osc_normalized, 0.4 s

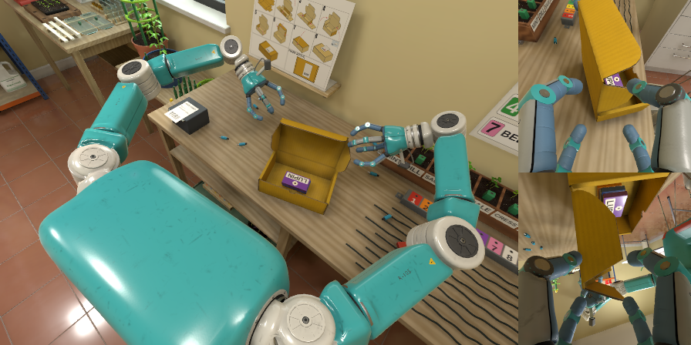R 559 -173 213, -28 79 -55, -68 24 69, 68, tips 0 -41 123, 41 0 123, 0 40 123, -40 0 123. L 536 110 224, -11 -80 -59, -65 -39 65, 68, tips 0 41 123, 40 0 123, 0 -40 123, -41 0 123. Base. Camera -19 -229 733, 51 34 -79, 59 -81 3

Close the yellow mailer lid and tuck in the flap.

[0.018, 0.029, 0.013, 0.000, 0.000, 0.000, -0.09, 0.000, 0.000, 0.000, 0.000, 0.000, 0.000, 0.000, 0.000, 0.000, 0.000, 0.000, 0.000, 0.044, 0.008, -0.022, -0.079, 0.048, -0.028, -0.08, 0.000, 0.000, 0.000, 0.000, 0.000, 0.000, 0.000, 0.000, 0.000, 0.000, 0.000, 0.000, 0.000, 0.000, 0.000]
